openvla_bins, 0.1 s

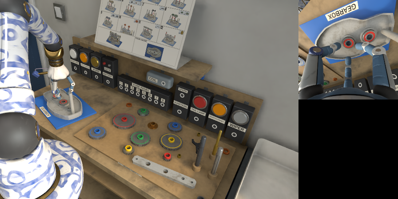R -414 -30 1092, -6 83 55, 11 -55 83, 43, tips 0 -30 146, 25 15 146, -26 15 146. Base. Camera 685, 7 -83 -55

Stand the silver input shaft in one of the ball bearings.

130 113 117 128 131 130 79 128 128 128 128 128 128 128 128 128 128 128 128
